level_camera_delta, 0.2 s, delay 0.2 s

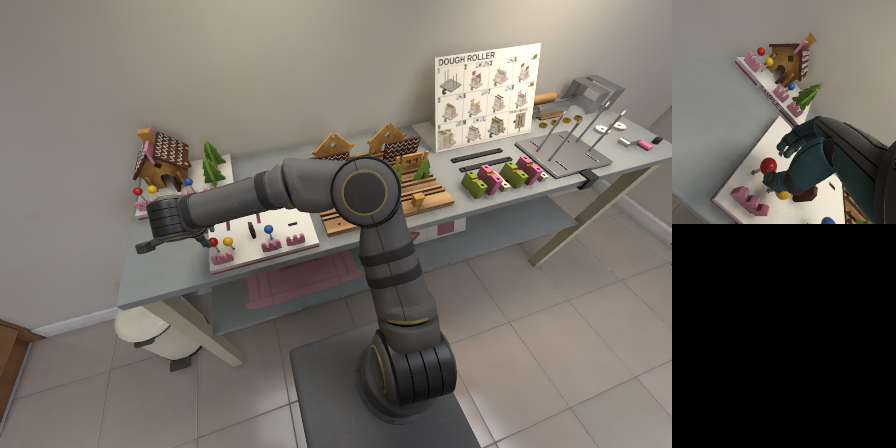R -306 522 371, 0 100 0, -30 0 95, 31, tips 13 18 104, 18 61 105, 3 62 105. Base. Head -18 52. Camera 1472, 0 79 62, 100 0 0

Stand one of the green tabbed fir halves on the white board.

R506490505500500500501t500500500i500500500m500501500 B500500500
